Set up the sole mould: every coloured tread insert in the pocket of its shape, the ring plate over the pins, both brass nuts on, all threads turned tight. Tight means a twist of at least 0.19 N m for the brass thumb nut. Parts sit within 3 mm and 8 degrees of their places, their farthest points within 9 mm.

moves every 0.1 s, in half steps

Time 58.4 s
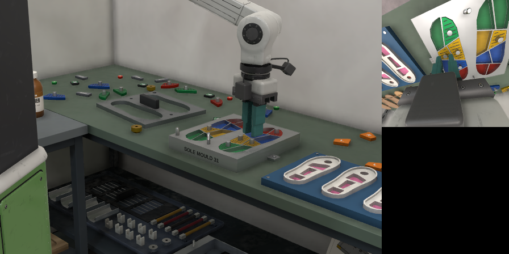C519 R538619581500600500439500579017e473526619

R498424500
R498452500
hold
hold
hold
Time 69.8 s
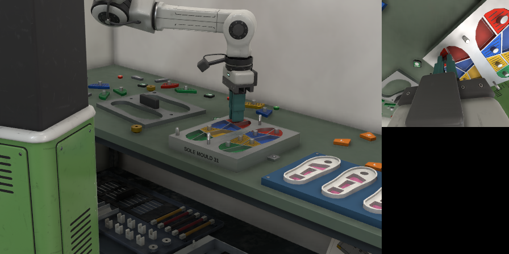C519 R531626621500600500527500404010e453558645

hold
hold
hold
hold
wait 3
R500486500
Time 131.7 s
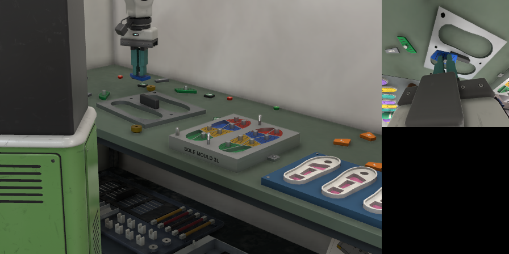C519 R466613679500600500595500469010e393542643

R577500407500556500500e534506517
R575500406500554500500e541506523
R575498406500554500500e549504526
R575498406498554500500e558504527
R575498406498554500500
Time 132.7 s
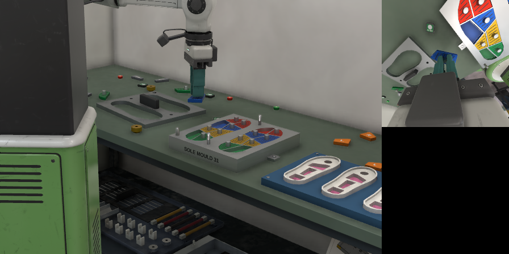C519 R509613628500600500520501402010e428546654

R568518417498548500500e597510499
R556526430498540498500
R540532450500530498500
R528532466500520500500
R513526484500510500500
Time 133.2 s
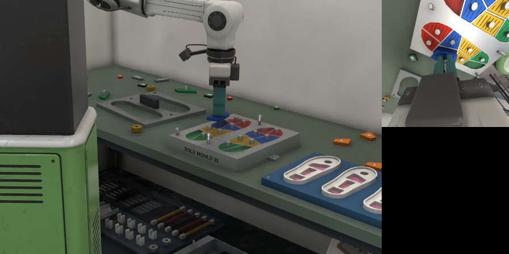C519 R520621613500600500491500400010e448549652

R505518495
R502510498
R500504500
hold
hold
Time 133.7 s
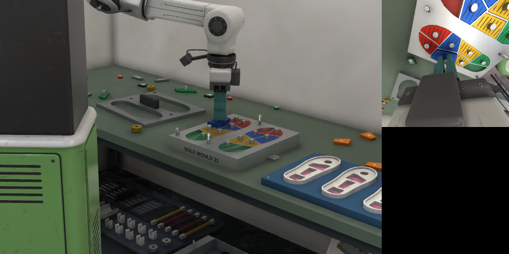C519 R520623613500600500490500400010e448550651

R500500500
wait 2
R500500500
R500502500
R500506500
R500510500
R500510500
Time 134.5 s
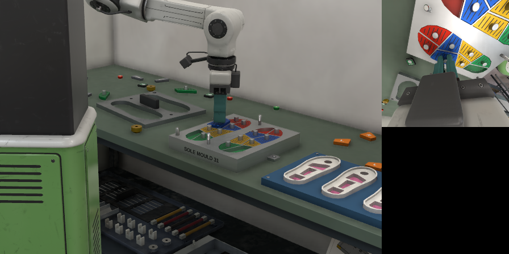C519 R520625613500600500491500400010e448551651

R500510500
R500508498500502500510
R500506498500502500507
R500502500500500500500
hold
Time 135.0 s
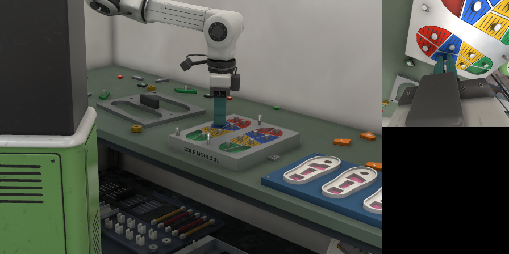C519 R520626613500600500490500400014e448551650

hold
hold
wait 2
R500486498
R498472500500500500531
R489462508
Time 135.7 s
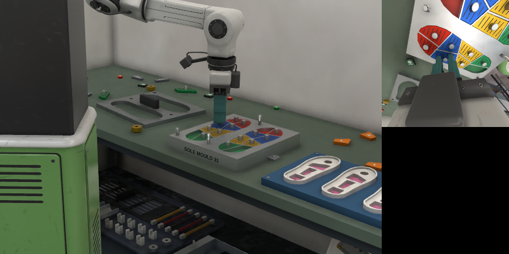C519 R520624613500600500490500401017e448551651

R475456520e472472524
R454458533500498500500
R436466545
R418476558500498500500
R407482566
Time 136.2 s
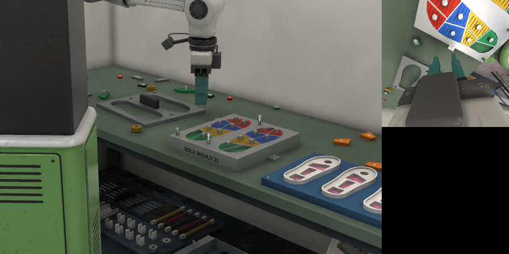C519 R507614623500600500491500400035e432543656

R400488569500498500500e384452506
R400494571500498502500
R400498571500498502500
R400500571500496500500
R400500569
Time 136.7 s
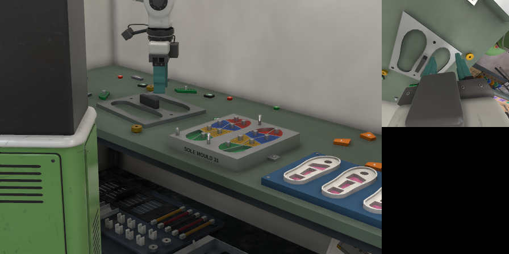C519 R480613641500600500494500400048e402531654

R400498569500498500500
R400500571500498502500e420450469
R402500572
R402500572500496500500
R400498569500496500500
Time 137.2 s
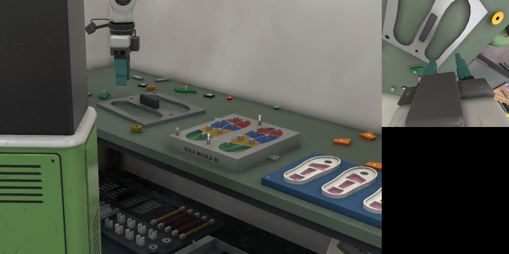C519 R456613658500600500495500400048e380519645

R400498569
R400500571500498500500
R400500571e466478470
R400500571500498500500
R402498572502496500500
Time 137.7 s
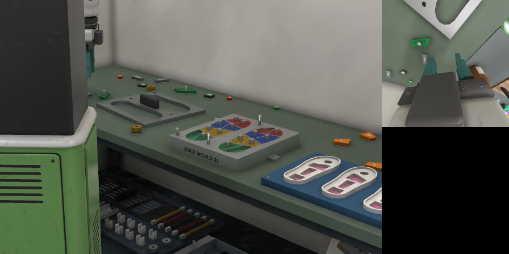C519 R427613679500600499498499400048e369513636

R402500570
R402500570
R402500570500498500500e498504498
R400504571e507508507
R402510570502498502500
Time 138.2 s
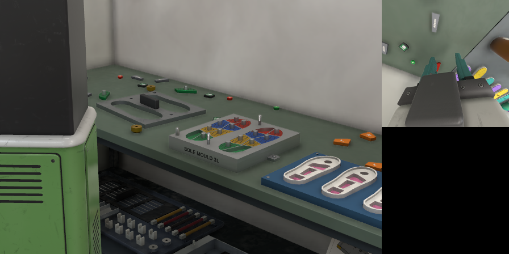C519 R400613697501600500500500400048e367515633

R413520561502498502500
R427530553500498500500
R447536538500498500500
R466536525
R484530512
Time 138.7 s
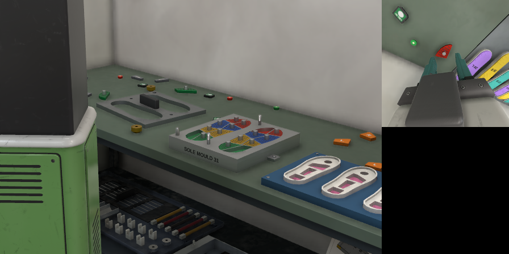C519 R383620709501600499502499400048e374524637

R495520505
R500510500
R500504500
hold
hold
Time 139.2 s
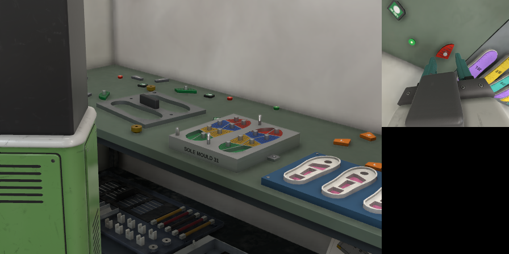C519 R382624710500600500502500400048e376526638

hold
R500512500500500500474
R500524500
R502532498
R502530500
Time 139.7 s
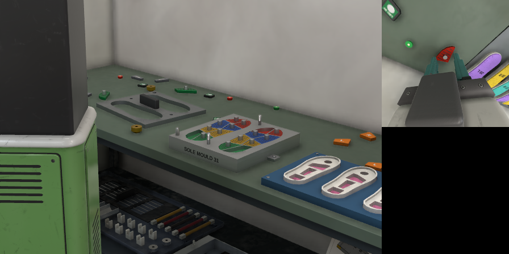C519 R382628710500600500502500400041e378529638

R502524500
R500516500
hold
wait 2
R500500498500500500478
hold
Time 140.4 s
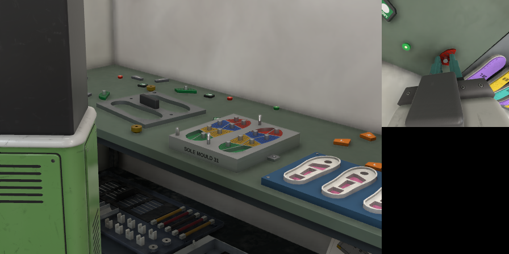C519 R382632710500600500502500400022e380532639

hold
R502500500
hold
hold
R500500500
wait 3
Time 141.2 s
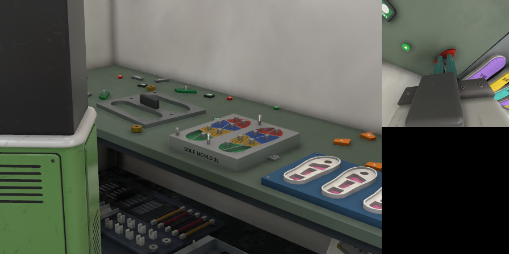C519 R382632710500600500502500400010e380532639

R500482500e490480500
R502462498
R511444492500496500500
R525438482500492500500
R545440469500488500500
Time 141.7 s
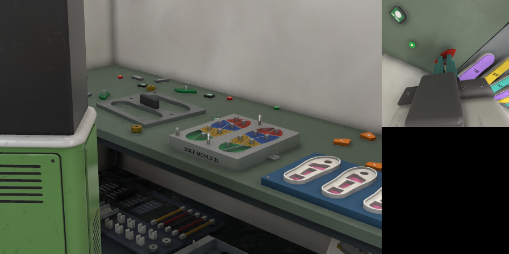C519 R384624709500600500504500400010e374524637

R566450456500482500500
R586466443498478500500e476458488
R597476436498474500500e485466494
R604484433498472500500e494474501
R604490431500472498500e501486506
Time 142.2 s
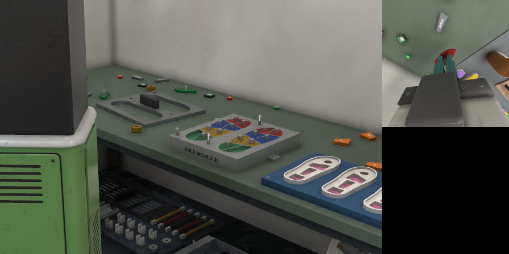C519 R407613694499600500525500403010e368514634

R604496431500472498500e508496511
R604500431498472500500e516506517
R604500431498472500500e525512524
R604500431500472500500e528514527
R604500431500472500500e534520530
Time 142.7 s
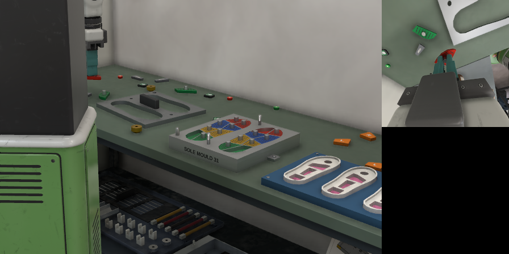C519 R435613676500600500548500413010e372515638

R604500431500472500500e542532531
R604498433498472500500e546536531
R604498433498472500500e556542533
R604500433500472500500e562546532
R602500431500472500500e570552529
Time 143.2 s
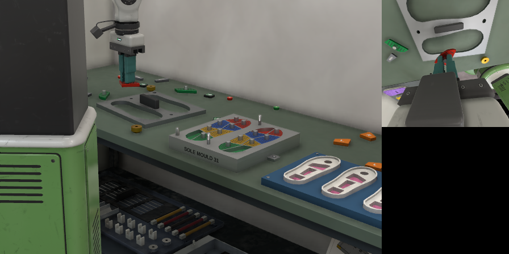C519 R462613658500600500569500427010e386525647

R604498431500472498500e577550528
R604500431500472498500
R604500431500472500500
R602500431500472500500
R602498433500472500500
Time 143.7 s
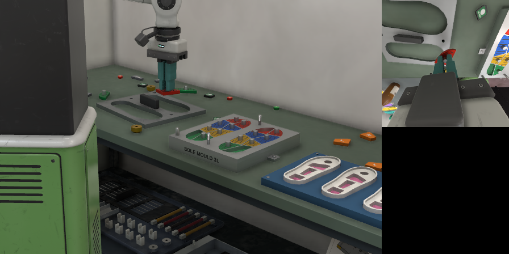C519 R490613640500600500585500447010e409540653

R604498433500472498500e609550501
R604500431500472498500e614544496
R602500431500472500500
R602500431500474500500
R604500433500474498500
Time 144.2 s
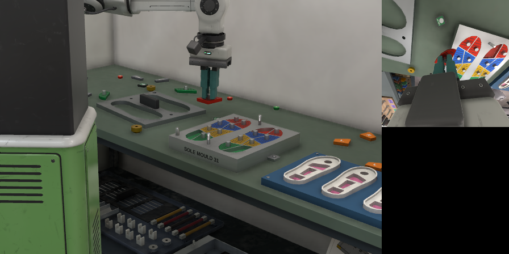C519 R517613622500600500595500470010e439553650

R602504433500472498500e613528465
R600508433500472498500e611520461
R590518439500476498500e598516459
R579526450500480498500
R558532465500486498500
